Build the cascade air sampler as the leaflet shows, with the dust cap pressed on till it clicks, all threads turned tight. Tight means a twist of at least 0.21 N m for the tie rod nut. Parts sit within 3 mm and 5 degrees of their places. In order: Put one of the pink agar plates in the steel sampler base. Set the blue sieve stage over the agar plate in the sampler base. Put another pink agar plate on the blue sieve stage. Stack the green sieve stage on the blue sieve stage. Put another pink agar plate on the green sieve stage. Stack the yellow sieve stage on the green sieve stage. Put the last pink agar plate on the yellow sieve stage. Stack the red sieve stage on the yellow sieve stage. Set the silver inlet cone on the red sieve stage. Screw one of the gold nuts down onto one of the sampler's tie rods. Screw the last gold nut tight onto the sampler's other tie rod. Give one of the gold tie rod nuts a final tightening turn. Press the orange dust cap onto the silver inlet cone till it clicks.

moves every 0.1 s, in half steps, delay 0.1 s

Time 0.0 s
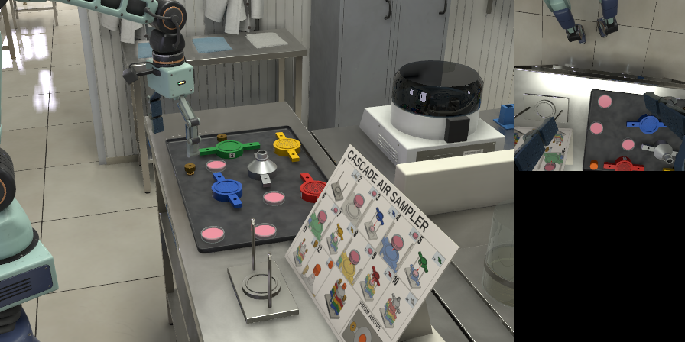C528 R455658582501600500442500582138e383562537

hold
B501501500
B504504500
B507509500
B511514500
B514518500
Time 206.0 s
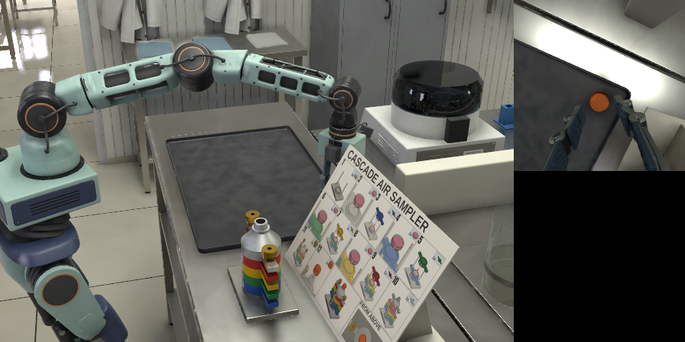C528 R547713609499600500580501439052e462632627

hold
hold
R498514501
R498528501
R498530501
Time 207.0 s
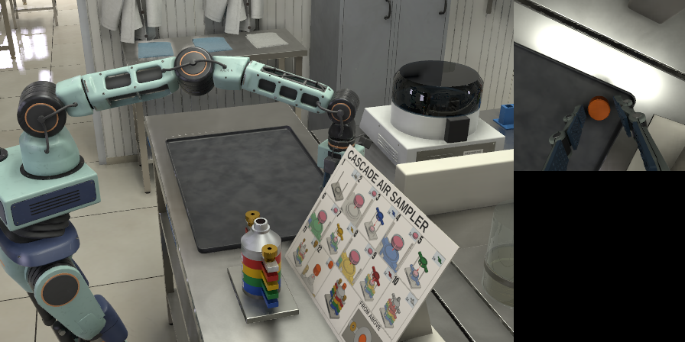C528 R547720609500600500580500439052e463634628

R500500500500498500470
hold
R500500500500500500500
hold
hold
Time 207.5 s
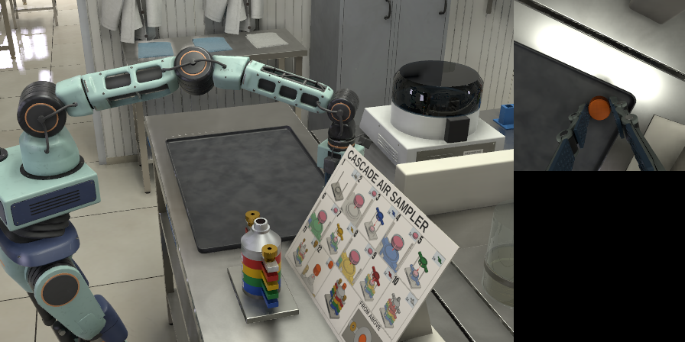C528 R547720609500600500580500440034e463634628

hold
R500496500
R500482500
R499462498
R491438496500496500500e491466509
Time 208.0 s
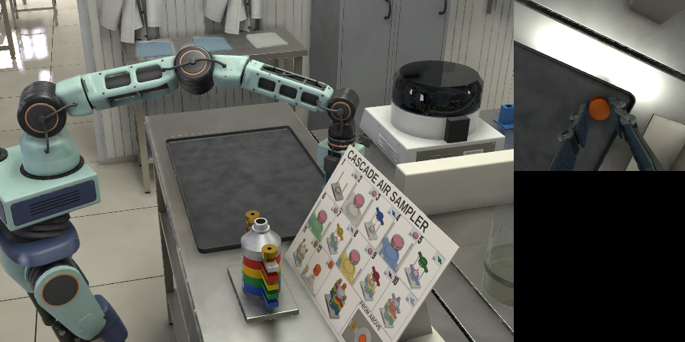C528 R547718609500600500580500440034e462633628

R477424490500492500500e485446519
R457422482500486500500
R436430472501478502500
R424440465501474502500
R418446459499474503500
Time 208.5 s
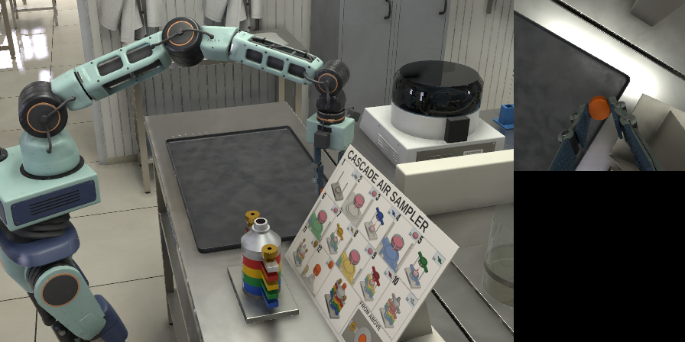C528 R538699605501600501586500449034e456616634

R419448452499474503500
R427450445498476501500
R432452438498476501500e462446488
R437452431499474503500e468454478
R445452425499474503500e474460466
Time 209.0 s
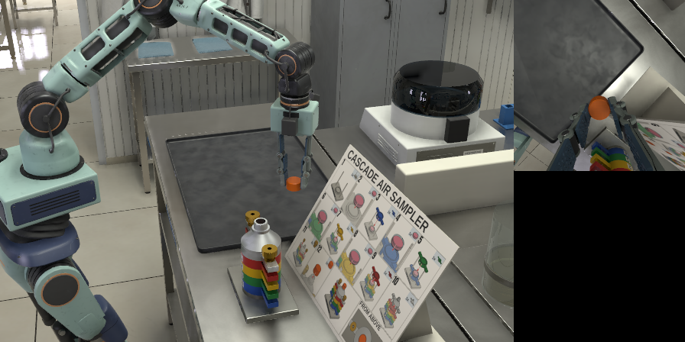C528 R517685591501600500596499471034e443595634

R453452418501476502500e479466459
R461458415501476502500e488478455
R469464408500474500500e495486451
R477474404500474500500
R485484400498476501500
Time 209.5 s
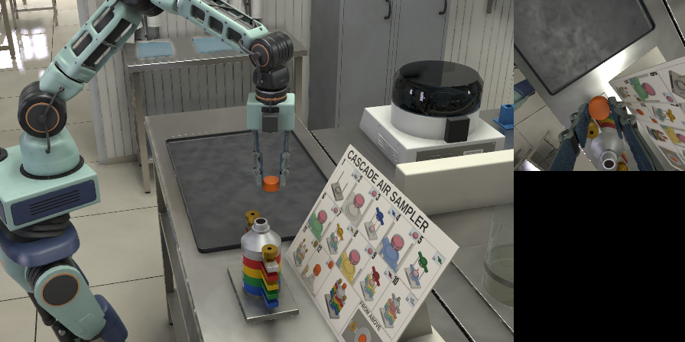C528 R505673568500600501600500495034e438586623

R489494395498476501500
R491498399499476498500
R494500413499480498500
R495500429499484498500
R497502450500488500500
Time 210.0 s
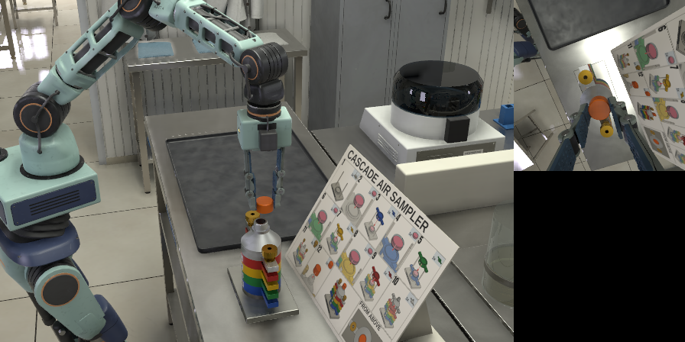C528 R501671542500600500598500517034e441590605

R496502466500492500500
R499502485
R498502496
hold
hold
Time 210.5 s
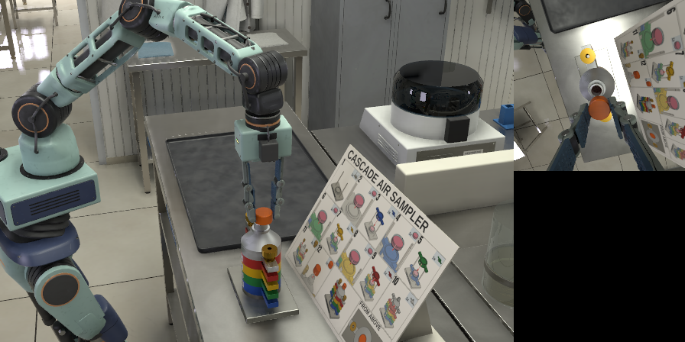C528 R500671534500600500597500524034e442593599

R497504513
R496510527
R494514528
R494516523
R497512511
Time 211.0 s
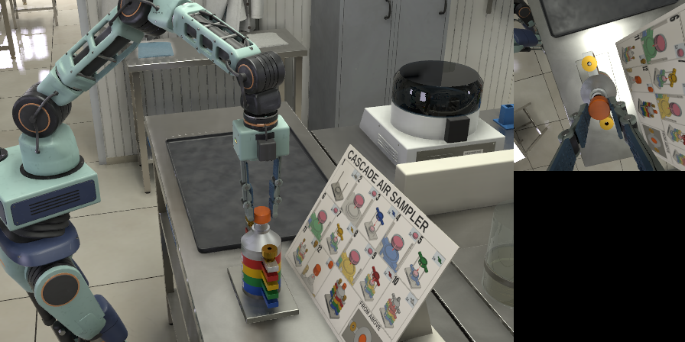C528 R499673538500600500597500524034e441591603

hold
hold
R500500500
hold
R500504500
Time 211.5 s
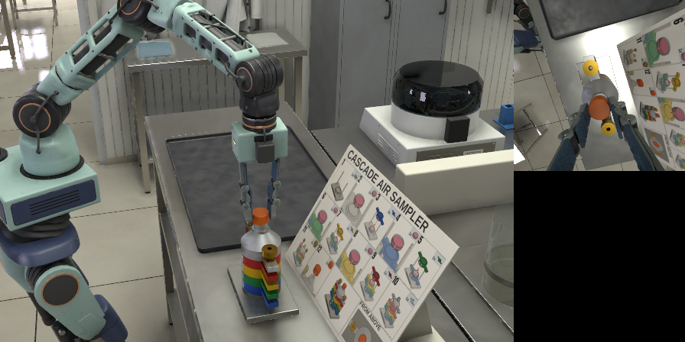C528 R499675539500600500597500524034e441590604

R500510500
R500512500
R500512500
R500510500
R500510500
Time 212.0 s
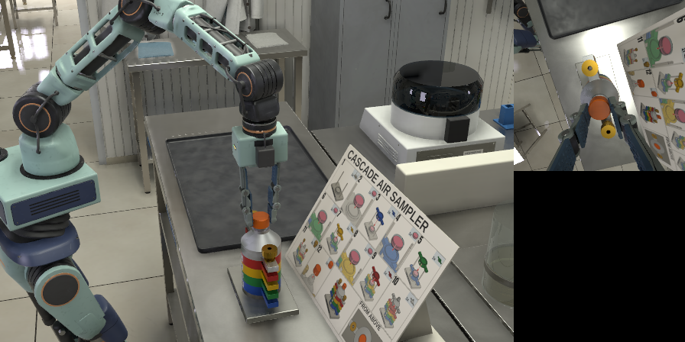C528 R499677539500600500597500524034e442591604

R500510500
R500510500
R500500500
hold
hold
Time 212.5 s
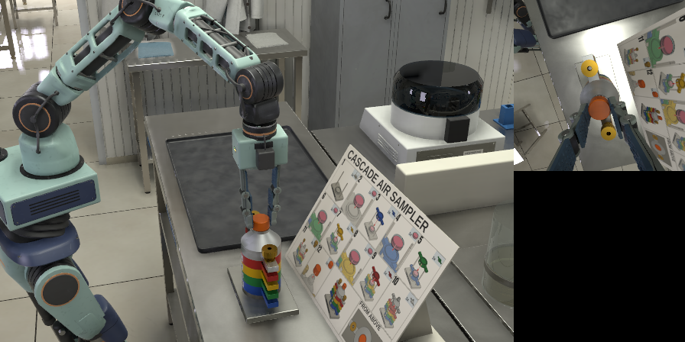C528 R499678539500600500597500524034e442591604

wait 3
R500504500
R500510500
R500514500
R500518500500500500500
R500524500
R500528500
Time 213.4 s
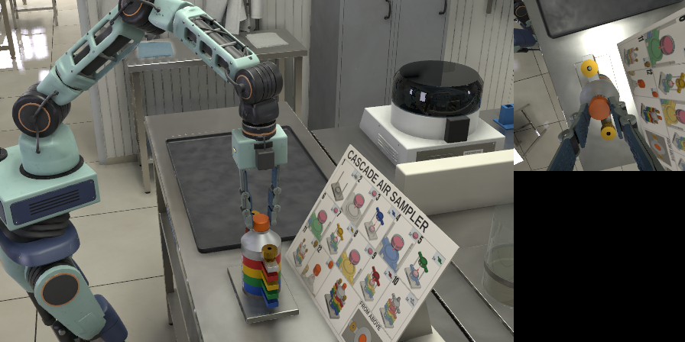C528 R499679539500600500597500524034e442591604

hold
hold
R498512501
R498498501
R498496501
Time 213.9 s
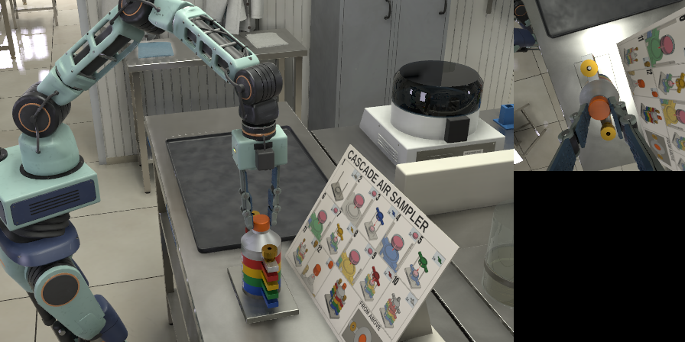C528 R499679539500600500597500524034e442591604

hold
hold
R498500501500500500500
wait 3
R498500501500500500524
hold
hold
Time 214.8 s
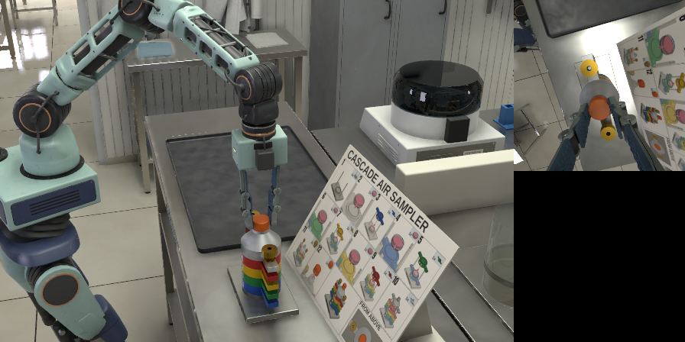C528 R499679539500600500597500524036e441591604

hold
R502500499
hold
R500492500
R500474500
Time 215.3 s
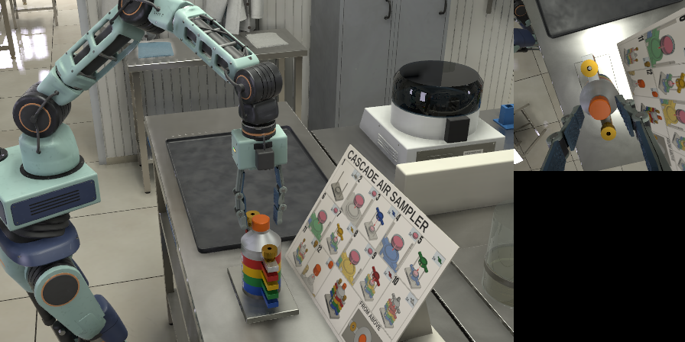C528 R499679539500600500597500524058e442591604

R495450498
R479430495
R459426490
R439446486
R431466484
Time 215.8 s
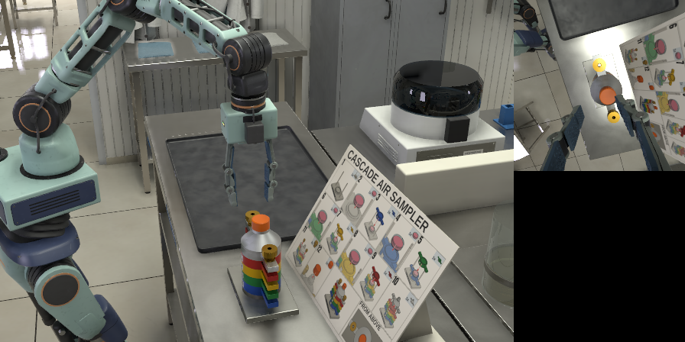C528 R493663538501600499597499524058e436585604

R443482486
R464490491
R485498497
hold
R500502500501500502500
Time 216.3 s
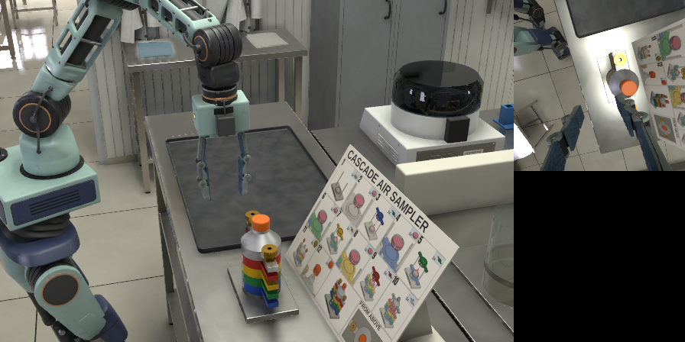C528 R482659535501600500597499524058e428578605

hold
hold
hold
hold
hold
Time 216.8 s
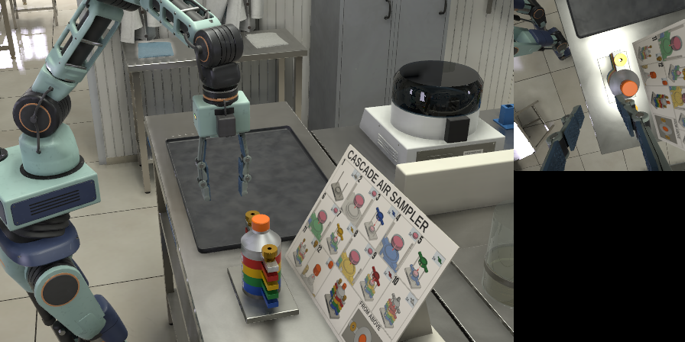C528 R482660535500600500597500524058e429579605

hold
hold
hold
hold
hold
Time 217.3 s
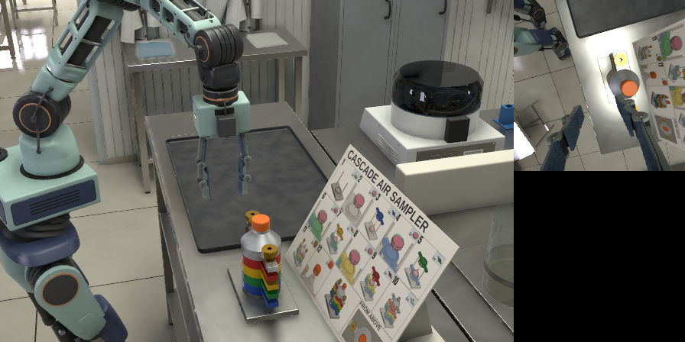C528 R482660535500600500597500524058e429579605

done
